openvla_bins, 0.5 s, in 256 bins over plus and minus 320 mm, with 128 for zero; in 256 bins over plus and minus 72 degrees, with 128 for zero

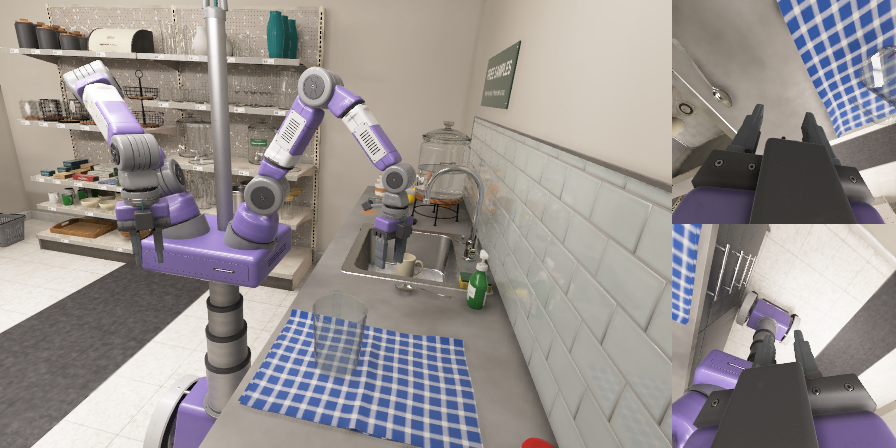R -399 71 782, -5 94 34, -89 11 -44, 29. L 142 96 972, -6 94 33, -80 16 -58, 56. Camera 584, 5 -94 -34

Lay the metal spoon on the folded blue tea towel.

128 128 128 128 128 128 78 165 135 164 131 88 114 153
